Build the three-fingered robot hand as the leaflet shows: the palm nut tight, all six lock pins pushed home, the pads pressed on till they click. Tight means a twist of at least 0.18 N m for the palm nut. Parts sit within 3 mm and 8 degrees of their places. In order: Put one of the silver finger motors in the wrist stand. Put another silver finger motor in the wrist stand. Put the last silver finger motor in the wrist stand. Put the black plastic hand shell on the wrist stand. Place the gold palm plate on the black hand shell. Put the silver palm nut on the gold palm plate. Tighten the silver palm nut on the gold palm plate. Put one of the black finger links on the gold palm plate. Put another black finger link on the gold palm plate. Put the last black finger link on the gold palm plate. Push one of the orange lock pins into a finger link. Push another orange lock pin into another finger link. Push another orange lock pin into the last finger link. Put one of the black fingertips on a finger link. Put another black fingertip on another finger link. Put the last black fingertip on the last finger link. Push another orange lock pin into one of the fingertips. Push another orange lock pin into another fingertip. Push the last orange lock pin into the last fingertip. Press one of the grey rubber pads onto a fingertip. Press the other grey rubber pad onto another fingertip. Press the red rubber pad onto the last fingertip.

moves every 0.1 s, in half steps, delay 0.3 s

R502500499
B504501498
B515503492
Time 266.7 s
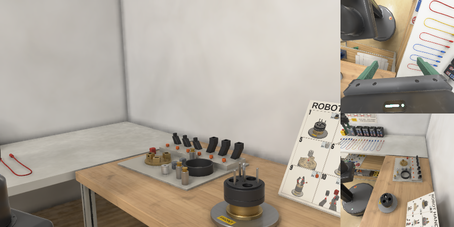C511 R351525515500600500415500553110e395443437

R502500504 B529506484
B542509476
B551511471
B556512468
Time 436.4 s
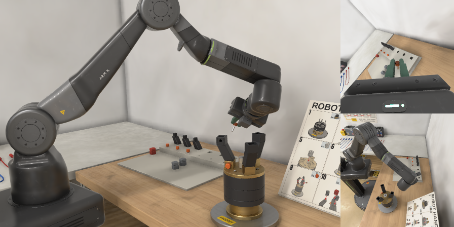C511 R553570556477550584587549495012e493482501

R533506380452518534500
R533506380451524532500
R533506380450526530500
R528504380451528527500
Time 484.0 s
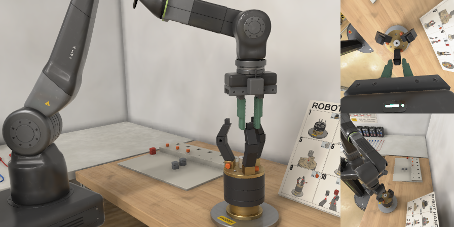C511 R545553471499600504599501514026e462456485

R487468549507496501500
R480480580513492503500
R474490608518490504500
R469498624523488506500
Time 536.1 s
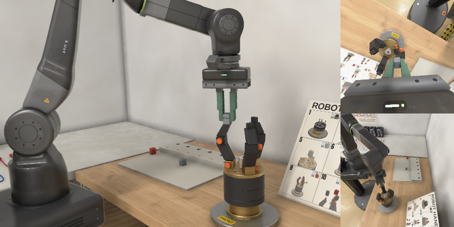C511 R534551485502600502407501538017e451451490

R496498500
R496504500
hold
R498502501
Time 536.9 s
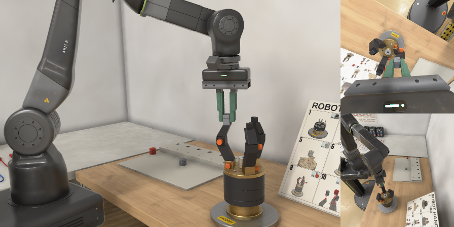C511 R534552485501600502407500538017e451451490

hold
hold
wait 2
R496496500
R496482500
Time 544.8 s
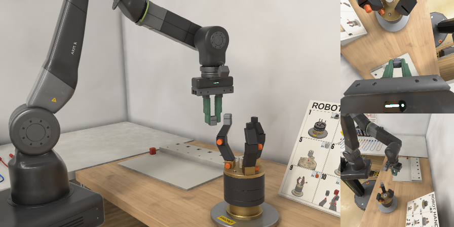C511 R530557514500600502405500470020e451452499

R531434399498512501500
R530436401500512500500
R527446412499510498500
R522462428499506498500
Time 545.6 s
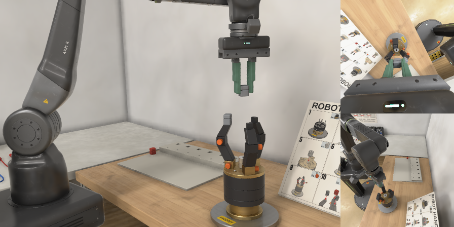C511 R544532474500600502401500486020e455452486

R497558499
R498544501
R496522502
R496508500
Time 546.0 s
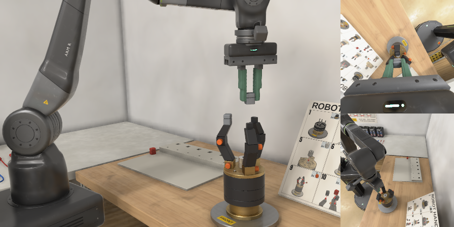C511 R545541471499600502401500487020e459454485

hold
hold
R498498501
hold
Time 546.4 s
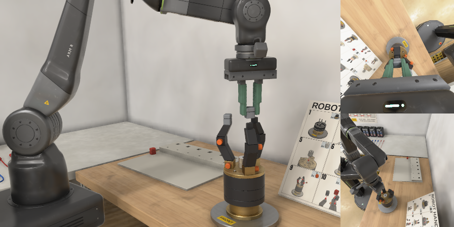C511 R545545471500600502401500487020e460454485

hold
R497498504
hold
R496498502
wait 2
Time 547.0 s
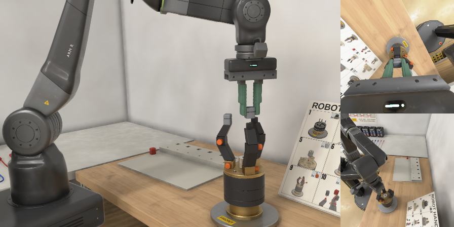C511 R545545471500600502401500487021e460455485

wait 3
R497506499500502500500
R496512497
R497514499
R497512499
R498510501
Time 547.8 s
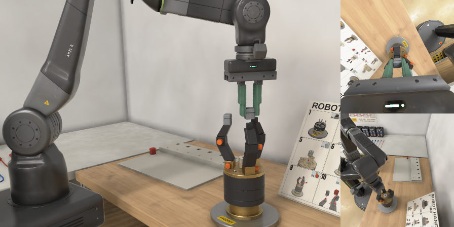C511 R545547471499600502401500488021e460455485

R498508501
hold
R496500500
hold
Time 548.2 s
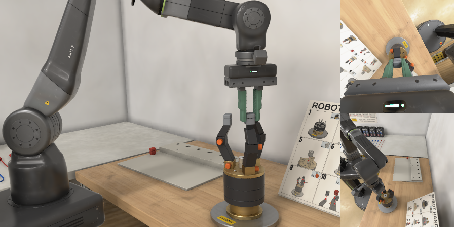C511 R545550471499600502401500488021e461455485

hold
hold
hold
R498506501
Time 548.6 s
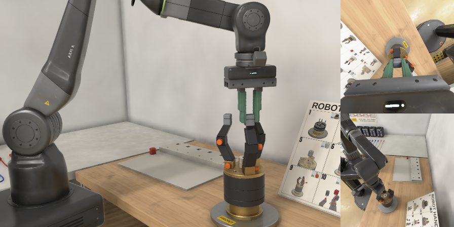C511 R545550470499600502401500488021e461455485

R498512501
R498516501
R498514501
R497516499
R497520499
R496518502500502500500
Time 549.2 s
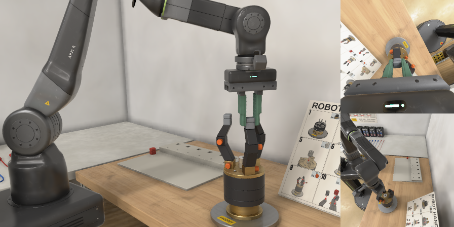C511 R545552471500600502401500488021e462456485

R496518502
hold
R498518501501500502500
hold
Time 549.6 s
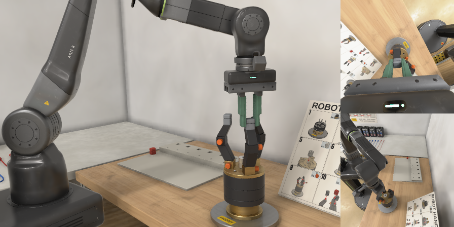C511 R545552470501600502401501488021e462456485

R498510501
R498500501
R498492501
R496486502
R496486502
hold
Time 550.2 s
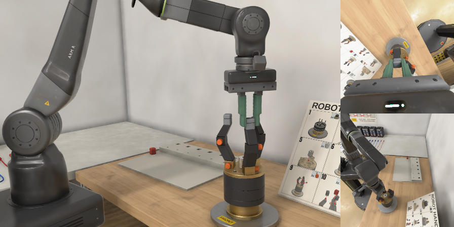C511 R545552470500600502401500488021e462456485

hold
R496500497
R496506497
hold
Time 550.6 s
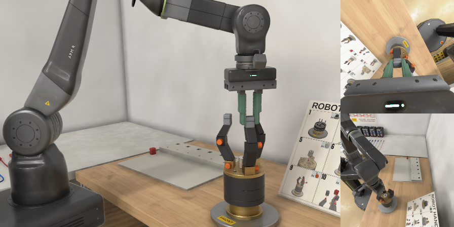C511 R545551471500600503401500488021e461455485

R498502501
hold
hold
hold
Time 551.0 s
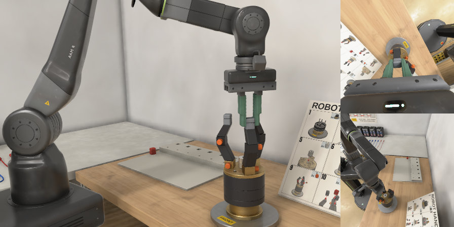C511 R545552470500600502401500488021e462456485

hold
hold
R496500500
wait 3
R498500501500500500513
hold
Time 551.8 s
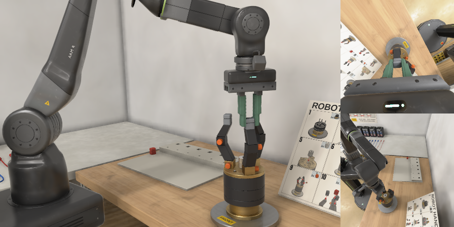C511 R545552470500600502401500488021e462455485

hold
hold
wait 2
R497492499
R497478499
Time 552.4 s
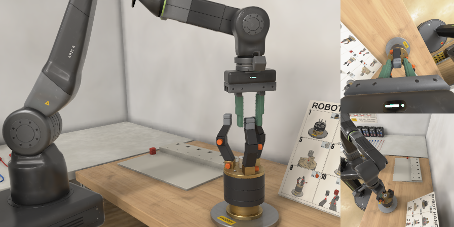C511 R545552471500600502401500488034e462456485

R496458502
R496442502
R496442505
R493454513
R486474530
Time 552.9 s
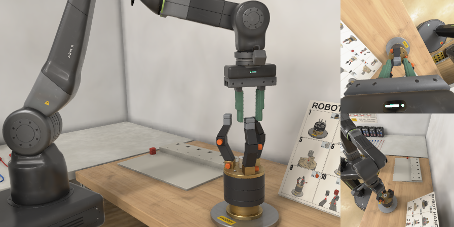C511 R545546471500600502401500488034e459454485

R475494551500498500500
R466512574500494500500
R457526592500492500500
R453536601500492500500
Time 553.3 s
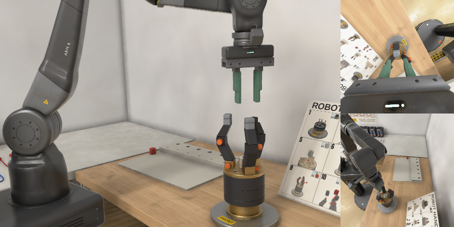C511 R543538475500600502401500488034e454452487

R452540603500492500500
R451542606500492500500
R451542606500492500500
R453542605501490502500
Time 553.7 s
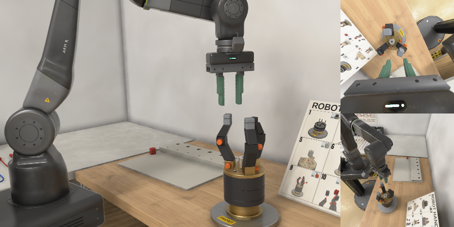C511 R534544495500600502402500482034e448450494

R452542603501490502500
R452542603500490500500
R450540604500490500500
R451542606502490499500
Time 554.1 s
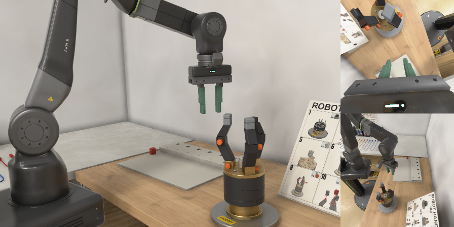C511 R524554518499600501403499476034e445450501

R453542605502490499500
R452542603500488500500
R452542603500488500500
R453542605503490501500
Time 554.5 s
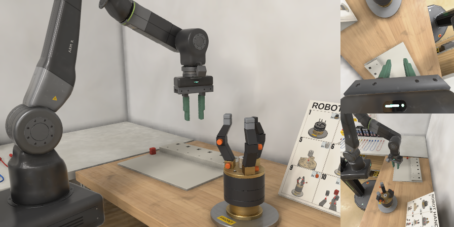C511 R513564541500600501405500468034e445452511

R454542604503490501500
R454542604500490500500
R453542605500490500500
R452542603502490499500
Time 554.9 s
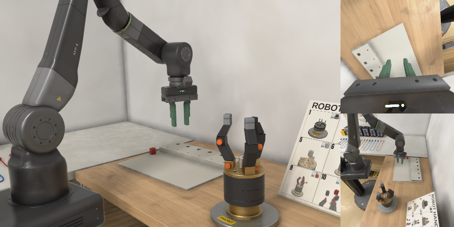C511 R503573564499600500408499461034e445456524

R454542602502490499500
R454542604502490499500
R454542604501492502500
R454542600501492502500
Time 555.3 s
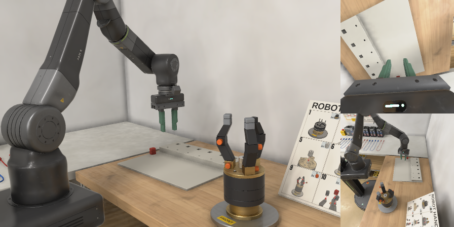C511 R493583587500600500411500454034e443464540

R457544596502492499500
R463544582502494499500
R471540562503496501500
R482534539
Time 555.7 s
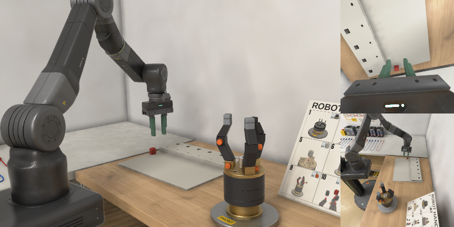C511 R483592610500600499415499448034e440474555

R491526518
R498516505
R500508500
hold
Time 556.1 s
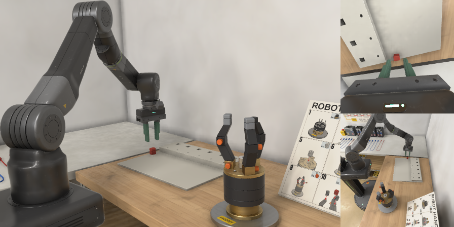C511 R477601622500600500416500446034e439482563

hold
hold
hold
hold
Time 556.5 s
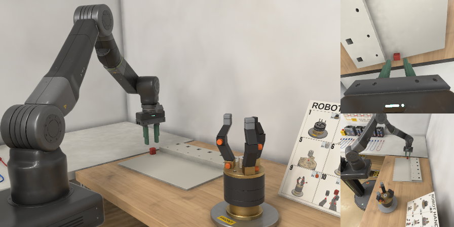C511 R477603623500600500416500446034e439483564

R502496495
hold
R503496496
R501498497
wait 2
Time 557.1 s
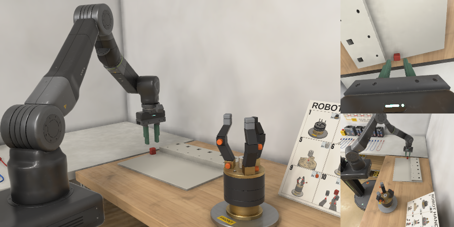C511 R477602622500600500416500446034e439482564

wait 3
R501508497
R501520497
R501532497
R499538498
R499532498
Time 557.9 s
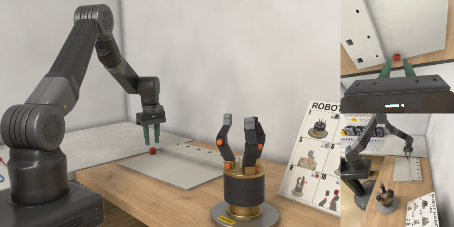C511 R477604622500600500416500446034e439483564

R499520498
hold
hold
R501498497
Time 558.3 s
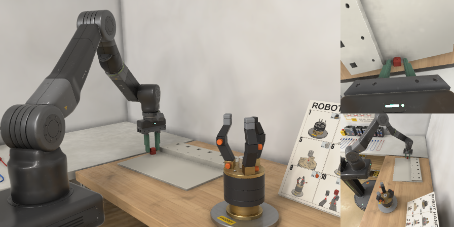C511 R477611622500600500416500446034e441487567

hold
R501498497500500500466
hold
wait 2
R499496498
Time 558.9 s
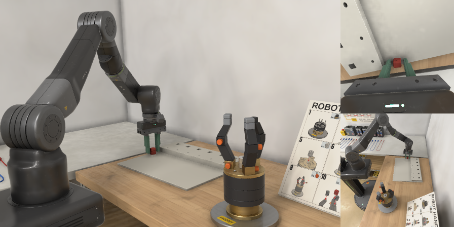C511 R478612622500600500416500446033e441488567

R499486498
R500472496
R506460486500502500500
R514452470500504500500
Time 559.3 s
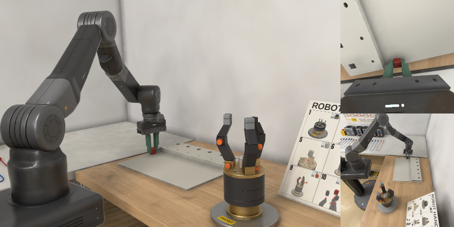C511 R478611622500600500416500446020e441487567

R529448447500512500500
R540446425500520500500
R548448410500524500500
R551450402497528499500
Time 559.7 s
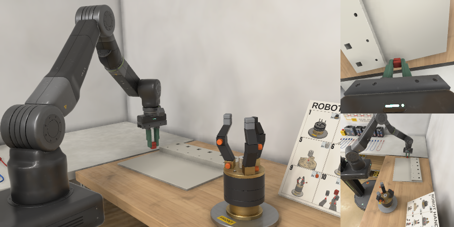C511 R480603618500600500415500448020e441479560

R552452399497530499500
R553454401498530501500
R553454401500532500500
R553454401499534498500
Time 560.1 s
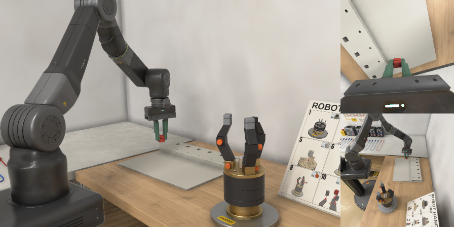C511 R491592598500600500406500466020e445469546

R552454399497534499500
R553454401498536501500
R553454401498536501500
R553454401497536499500
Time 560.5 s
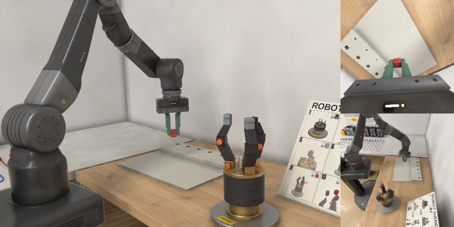C511 R502582577500600500401500490020e448461532

R553454401499536498500
R553454401499536498500
R553454401498536501500
R551454402498536501500
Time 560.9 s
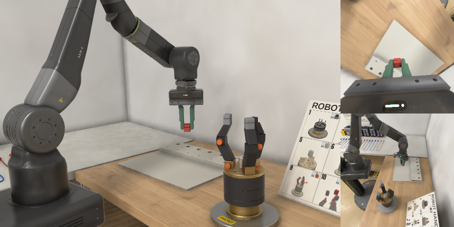C511 R514572556500600499401500517020e450456519

R551454402497534499500
R551454402497534499500
R551454402500534500500
R553454401500532500500
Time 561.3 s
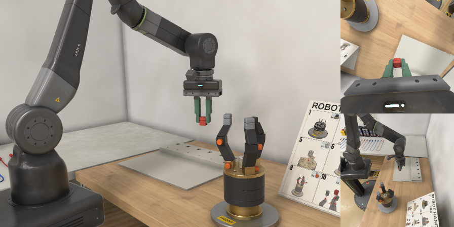C511 R525563537499600500408499540020e452454510

R551454402497530499500
R549454403497528499500
R547458408497526499500
R544466415500522500500
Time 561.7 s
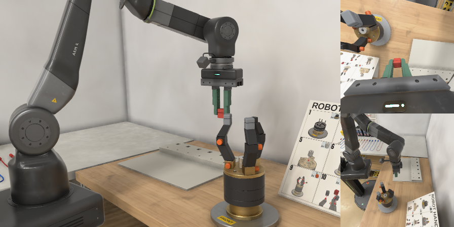C511 R538552512499600499423499564020e456454500

R534480431500516500500
R525490449499510498500
R514502470
R505508484
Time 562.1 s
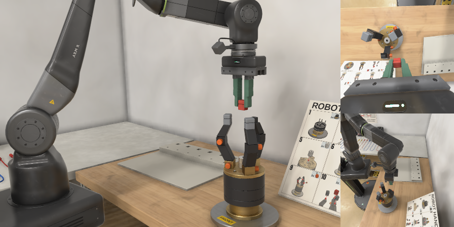C511 R549544493499600499436500577020e462456494

R501506493
R499500498
hold
hold
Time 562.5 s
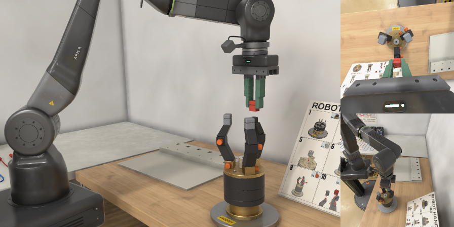C511 R552545487499600499439500579020e464457492

hold
hold
R496498502
R495498503
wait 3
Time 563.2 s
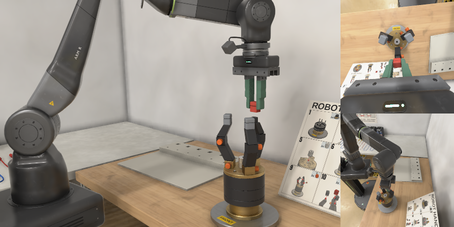C511 R552545487499600499439500579021e464457492

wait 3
R496506500500502500500
R496514500502502499500
R496516500
R496514500
R498512501
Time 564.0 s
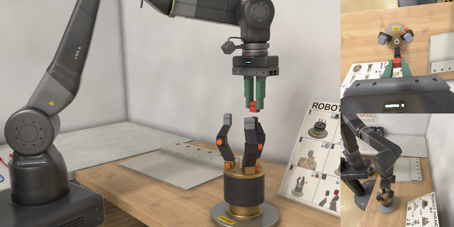C511 R552546487499600499439500579021e464457492

R498510501
hold
hold
hold
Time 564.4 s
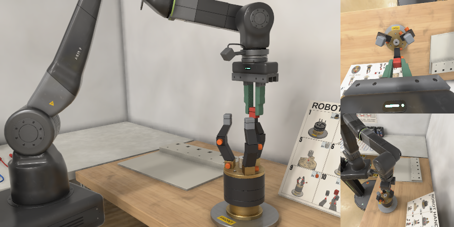C511 R552549487500600500439500579021e465458492

R496504500
R496512500
R497516499
R498514501
